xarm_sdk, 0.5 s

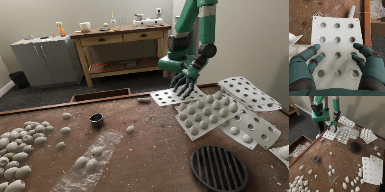R 391 173 69, 51 -35 -79, -61 -79 -5, 85, tips 18 -50 146, 18 50 147, -18 51 147, -18 -51 147. Camera 1090 487 520, -66 -53 -53, -59 81 -7
arm.set_servo_cartesian([391.3, 173.0, 68.5, -176.5, -37.9, -39.9])
arm.set_gripper_position(571)
arm.move_thumb(18.4, -50.4, 146.4)
arm.move_index(18.4, 50.4, 146.8)
arm.move_middle(-18.4, 50.7, 146.7)
arm.move_ring(-18.4, -50.7, 146.7)

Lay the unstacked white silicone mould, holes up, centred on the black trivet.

arm.set_servo_cartesian([397.2, 168.5, 47.0, -176.0, -37.5, -40.1])
arm.set_gripper_position(502)
arm.move_thumb(18.4, -44.4, 146.4)
arm.move_index(18.4, 45.4, 146.8)
arm.move_middle(-18.4, 45.7, 146.7)
arm.move_ring(-18.4, -45.0, 146.6)
